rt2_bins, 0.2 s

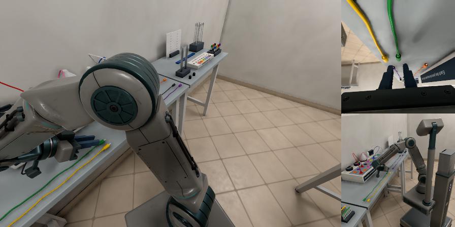R 383 223 45, 31 -69 -65, 91 41 0, 21. Base. Camera -5 110 451, 64 -35 -69, -49 -87 0

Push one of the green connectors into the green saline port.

0 131 123 116 127 126 125 206 128 128 128
